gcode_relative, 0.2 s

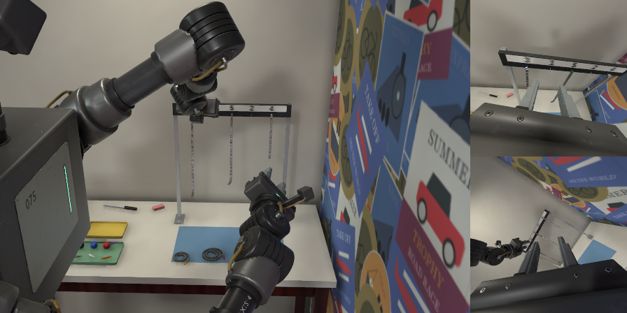R 521 294 395, 14 99 0, 68 -10 -73, 36. L 338 653 429, 13 85 -50, 99 -16 -2, 38. Camera 442 -674 882, -1 91 -41, 100 2 1

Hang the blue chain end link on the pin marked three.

T2 G91 G1 X10.6 Y-9.2 Z1.8 A-3.7 B0.6 C-1.2 S41.1
